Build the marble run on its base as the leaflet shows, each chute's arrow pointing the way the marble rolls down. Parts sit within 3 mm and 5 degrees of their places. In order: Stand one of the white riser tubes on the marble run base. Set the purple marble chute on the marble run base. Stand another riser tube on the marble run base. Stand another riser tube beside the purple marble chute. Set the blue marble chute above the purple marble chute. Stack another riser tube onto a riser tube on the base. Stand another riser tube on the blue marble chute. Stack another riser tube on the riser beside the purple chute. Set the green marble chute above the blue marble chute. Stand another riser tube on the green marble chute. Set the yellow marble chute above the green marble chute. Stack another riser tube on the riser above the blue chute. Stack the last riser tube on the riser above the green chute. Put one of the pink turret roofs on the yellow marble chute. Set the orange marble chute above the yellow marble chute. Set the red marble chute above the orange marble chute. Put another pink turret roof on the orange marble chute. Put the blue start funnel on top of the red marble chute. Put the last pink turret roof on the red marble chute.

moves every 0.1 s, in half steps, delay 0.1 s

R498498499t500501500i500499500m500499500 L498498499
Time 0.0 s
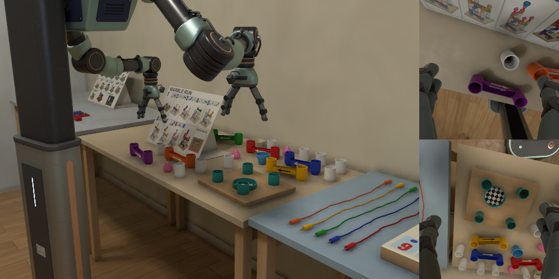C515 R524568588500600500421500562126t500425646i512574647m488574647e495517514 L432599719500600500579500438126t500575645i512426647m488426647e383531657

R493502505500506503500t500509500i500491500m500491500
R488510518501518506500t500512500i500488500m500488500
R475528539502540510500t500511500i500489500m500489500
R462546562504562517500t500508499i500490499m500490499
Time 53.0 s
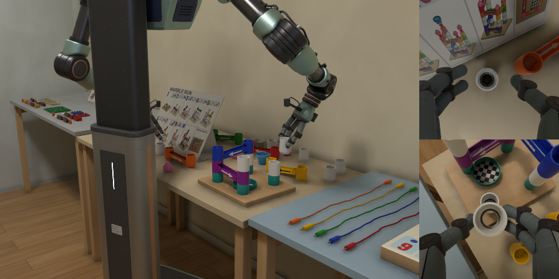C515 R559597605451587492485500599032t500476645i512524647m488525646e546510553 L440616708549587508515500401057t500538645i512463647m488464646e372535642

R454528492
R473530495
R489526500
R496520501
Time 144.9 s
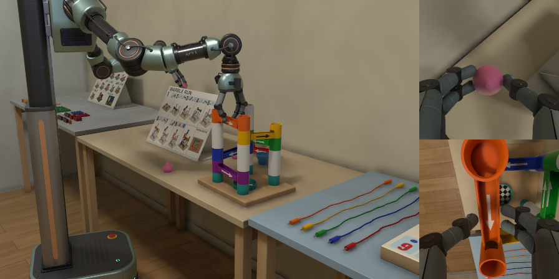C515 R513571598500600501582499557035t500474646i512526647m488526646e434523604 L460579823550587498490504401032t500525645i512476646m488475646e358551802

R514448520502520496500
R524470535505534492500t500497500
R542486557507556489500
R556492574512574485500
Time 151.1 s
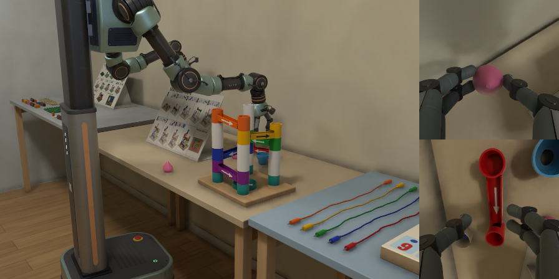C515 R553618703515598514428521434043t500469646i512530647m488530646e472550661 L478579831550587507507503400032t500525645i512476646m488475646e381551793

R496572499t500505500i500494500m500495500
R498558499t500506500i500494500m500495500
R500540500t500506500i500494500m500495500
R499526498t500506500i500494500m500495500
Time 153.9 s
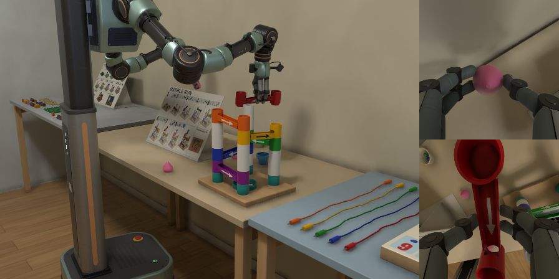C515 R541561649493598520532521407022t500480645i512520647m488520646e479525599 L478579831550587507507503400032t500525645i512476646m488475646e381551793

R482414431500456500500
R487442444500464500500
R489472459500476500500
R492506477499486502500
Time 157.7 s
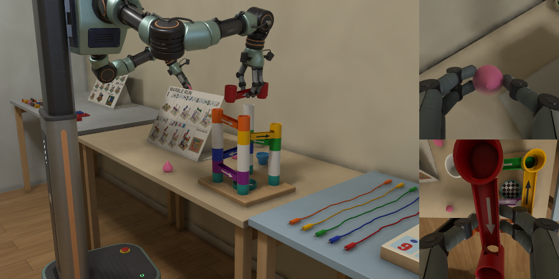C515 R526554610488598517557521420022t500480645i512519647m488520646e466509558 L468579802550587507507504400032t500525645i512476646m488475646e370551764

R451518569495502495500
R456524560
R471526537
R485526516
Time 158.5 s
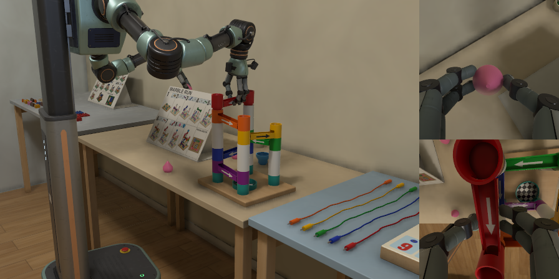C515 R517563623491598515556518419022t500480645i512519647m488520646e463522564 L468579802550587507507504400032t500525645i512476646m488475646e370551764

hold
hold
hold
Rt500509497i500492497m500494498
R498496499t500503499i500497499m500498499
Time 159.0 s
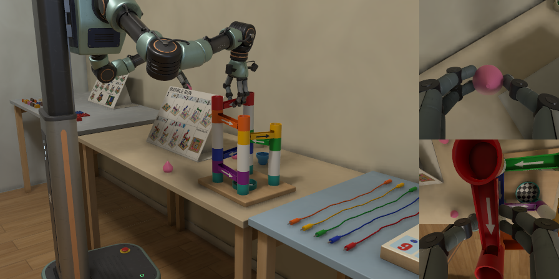C515 R517564623491598515556518419023t500480645i512519647m488520646e463523564 L467579802550587507507504400032t500525645i512476646m488475646e370551764

Rt500499500i500501500m500501500
R496494499t500498500i500502500m500502500
R496482499t500497500i500503500m500503500
R496466499499500498500t500496500i500504500m500504500
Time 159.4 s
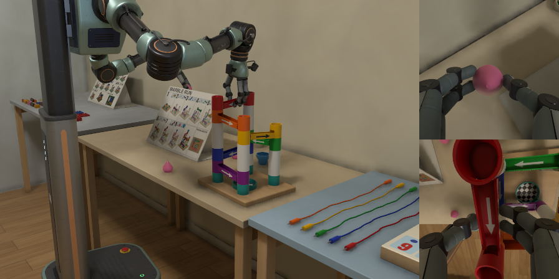C515 R517563623490598515556518419027t500477646i512521647m488522646e463522563 L468579802550587507507503400032t500525645i512476646m488475646e370551764

R497442503499496498500t500488500i500512500m500512500
R496426507501488496500t500486500i500514500m500513500
R495430519503472488500m500511500
R491448531504456480500
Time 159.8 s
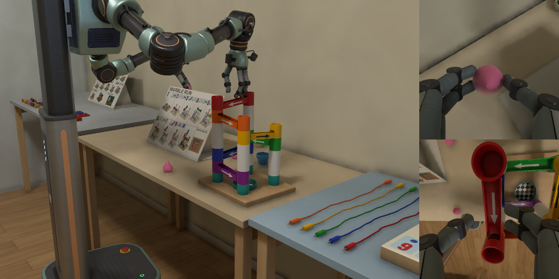C515 R517551624492599515561516423050t500466646i512533647m488533646e467517563 L468579802550587507507504400032t500525645i512476646m488475646e370551764

R490464549506436473500
R490478564509426469500
R494504579513428468500
R500532589517436469500
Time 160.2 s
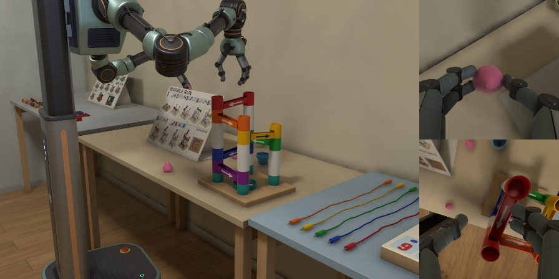C515 R516545635504598519591504459057t500462646i512536647m488536646e468525571 L467579802550587507507504400032t500525645i512476646m488475646e370551764

R507564593519446470500
R514582589516456471500
R521596579510462472500
R526606570502466470500
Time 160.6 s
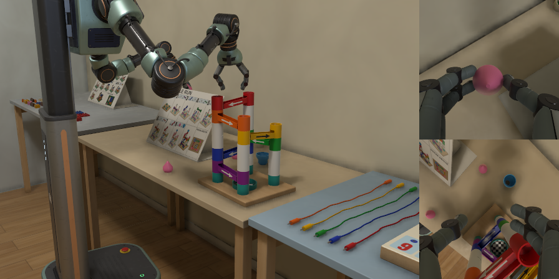C515 R519559654514593534599487494057t500462646i512536647m488536646e459546589 L468579802550587507507504400032t500525645i512476646m488475646e370551764

R533612559490466468500
R541612553482464468500
R547604555479472477500
R545598561480486490500
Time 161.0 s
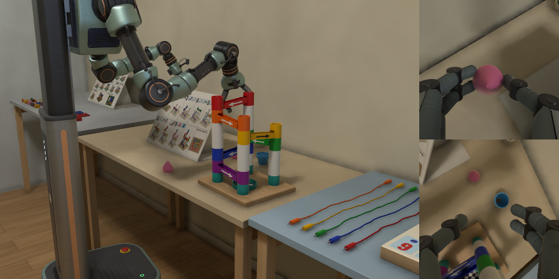C515 R527582667525591532592468520057t500462646i512536647m488536646e449557612 L467579802550587507507504400032t500525645i512476646m488475646e370551764

R530586569492512514500
R508572573503536534500
R491556568509548542500
R477542560511546541500
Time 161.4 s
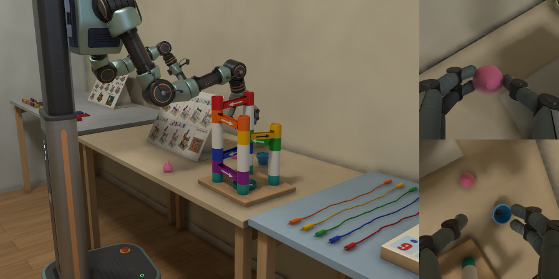C515 R531600682515595526598482510057t500462646i512536647m488536646e453555631 L468579803550587507507503400032t500525645i512476646m488475646e370551764

R467532551508534529500
R462530545504518516500
R470548533503508505500
R483566516
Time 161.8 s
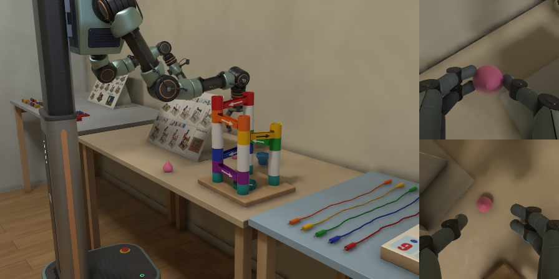C515 R524607693503596529599500489057t500462646i512536647m488536646e452554638 L467579802550587507507503400032t500525645i512476646m488475646e370551764

R495568503
R501552498
R501528498
hold
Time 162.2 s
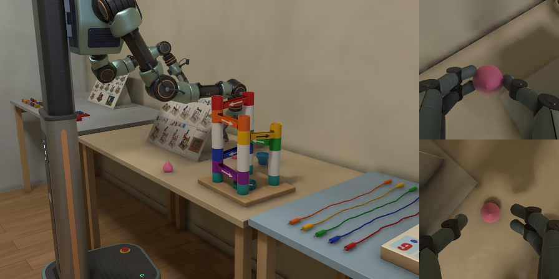C515 R523620694503596529599500489057t500462646i512536647m488536646e452553638 L467579802550587507507503400032t500525645i512476646m488475646e370551764

hold
hold
hold
hold
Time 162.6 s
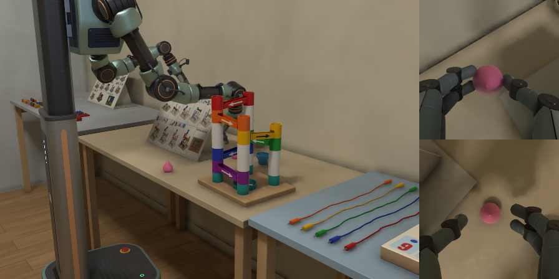C515 R523620694504596529599500489057t500462646i512536647m488536646e452553638 L467579802550587506507503400032t500525645i512476646m488475646e370551764

R501498498
R501498496
hold
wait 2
R499516498t500505500i500495500m500495500
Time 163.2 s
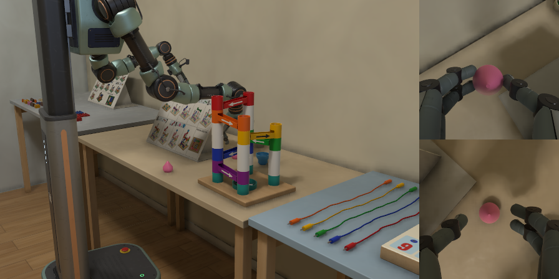C515 R524620694504596529599500489057t500462646i512536647m488536646e452553638 L467579802550587506507503400032t500525645i512476646m488475646e370551764

R499534498
R497548497t500505500i500495500
R498554499500500500500t500505500i500495500m500495500
R499546498t500505500i500494500m500495500
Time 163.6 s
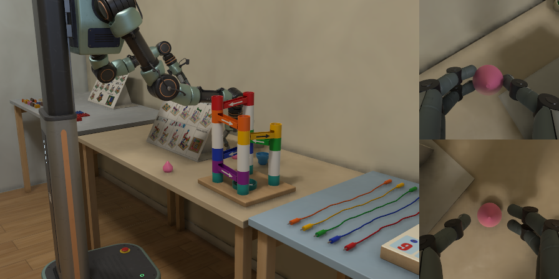C515 R524630694503596529599500489047t500467646i512531647m488532646e454552639 L467579802550587506507503400032t500525645i512476646m488475646e370551764

R499530498t500505500i500494500m500495500
R499512498t500506500i500494500m500495500
Rt500506500i500494500m500495500
Rt500506500i500494500m500495500
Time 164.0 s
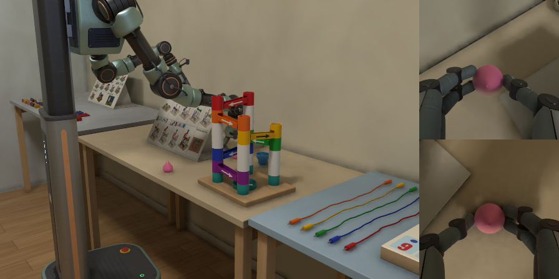C515 R524634694503596529599500489034t500473646i512525647m488525647e456551640 L467579802550586506507503400032t500525645i512476646m488475646e370551764

Rt500500499i500499499m500495500
Rt500504499i500496499m500498500
Rt500509497i500493498m500496499
Rt500512497i500492498m500496498 L501496496500502500500
R499486498m500495498 L508490486501508502500
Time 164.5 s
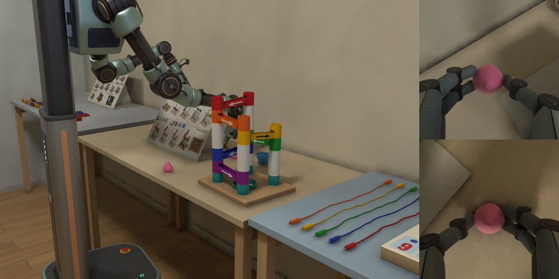C515 R523634694503596529599500489033t500474646i512525647m488524647e456551640 L467579802550587506507503400032t500525645i512476646m488475646e370551764

R498470499i500492498m500494498 L520482473501518502500
R501442498 L538470453502532507500
R501418498 L555460437504544509500
R501394498i500491497m500493498 L568450422505554512500
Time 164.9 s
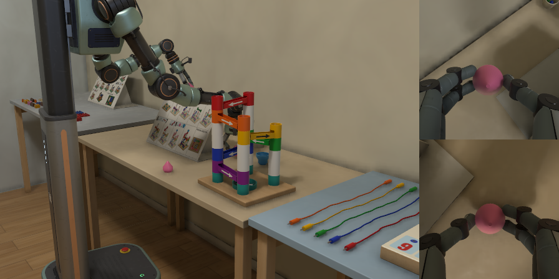C515 R524626694504596529599500489032t500475646i512525647m488524646e453553638 L473575796547588499490505401032t500525645i512476646m488475646e382551761

R498378499t500511496i500490497m500492498 L572446414505558512500
R498368499t500513496i500489497m500491498 L575444411505560512500
R499370498 L575446413503560511500
R498366499 L575444413503560511500
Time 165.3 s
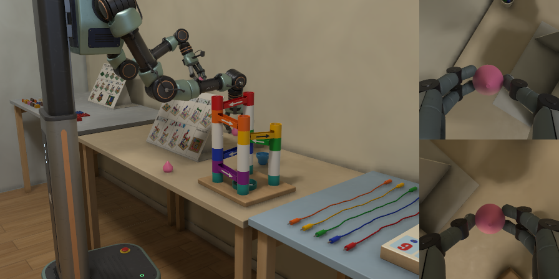C515 R524601694504596529599499488032t500475645i512525647m488524646e452553639 L488565778536592485451505413032t500525645i512476646m488475646e407544751

R498372499 L572448416505558512500
R499372502 L569448418505556512500
R502388507498498501500 L560456430504548509500
R510412522495498505500 L541466449502536507500
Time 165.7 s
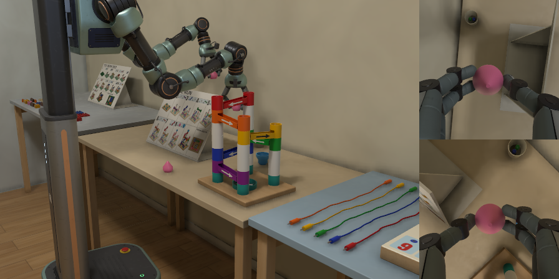C515 R524575694504596529599499488032t500475645i512525647m488524646e458549643 L503554761520595476420501440032t500525645i512476646m488475646e427529744

R519434537492498506500 L525478470501522502500
R529454552488496507500 L510490486502510501500
R532462563485496508500
R534466564483496508500
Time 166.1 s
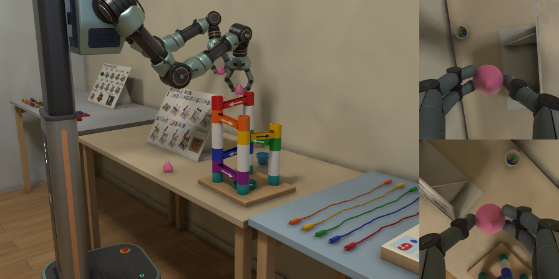C515 R529563702499597522600503491032t500475645i512525647m488524646e468537654 L508551755514596475412500452032t500525645i512476646m488475646e431523742

R532472557486496506500
R526476547488496505500
R519480537491498504500
R512486524495498503500
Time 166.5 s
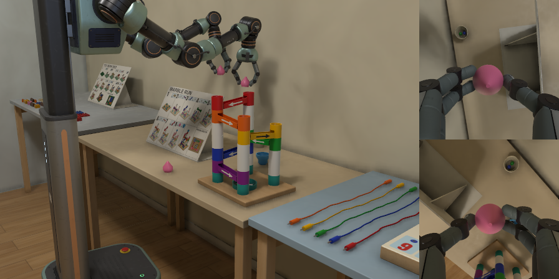C515 R535558713493599512599508493032t500475645i512525647m488524646e476520663 L508551755514596475412500452032t500525645i512476646m488475646e431523742

R506490514498498501500
hold
hold
hold
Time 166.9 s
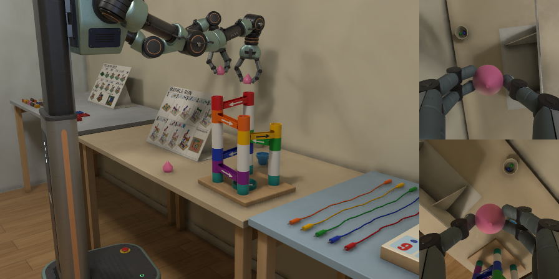C515 R537556716492599510599509494032t500475645i512525647m488524646e478515665 L508551755514596475412500452032t500525645i512476646m488475646e431524742

hold
hold
R496498499
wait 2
B500498497
B501492488
